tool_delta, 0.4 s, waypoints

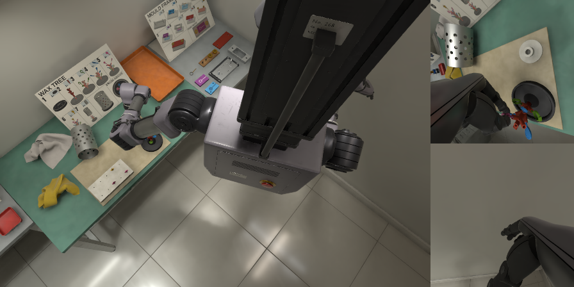R 718 1159 767, 3 100 6, 95 -4 32, 96, tips 15 -12 123, 26 105 124, 5 106 125, -16 106 122, -40 102 103. L -317 1312 619, 58 63 -53, 80 -57 20, 0, tips 13 -34 124, 20 -48 125, 5 -44 66, -12 -41 59, -27 -39 54. Base. Camera 1432, 4 92 39, 100 -4 0

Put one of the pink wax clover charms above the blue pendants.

R500500500 L500500500500500500503t501504500i501492502m500500501r500500501l500500501
